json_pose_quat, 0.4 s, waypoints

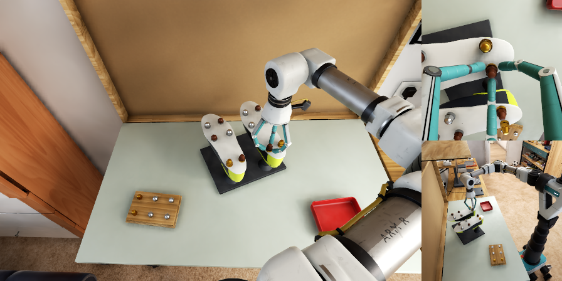R 487 -447 184, 0 0 -100, -84 54 0, 26, tips 0 -19 199, 17 10 199, -17 9 200. Camera 39 -208 852, 61 -6 -79, -19 -98 -7
{"arm": {"position": [0.487, -0.447, 0.184], "rotation": [0.001, -0.481, 0.877, 0.001], "gripper": 0.026, "thumb": [0.000, -0.019, 0.199], "index": [0.017, 0.010, 0.199], "middle": [-0.017, 0.009, 0.200]}}

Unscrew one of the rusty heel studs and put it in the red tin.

{"arm": {"rotation": [0.000, -0.201, 0.980, 0.002], "gripper": 0.014, "thumb": [0.000, -0.013, 0.199], "index": [0.011, 0.007, 0.199], "middle": [-0.009, 0.005, 0.200]}}
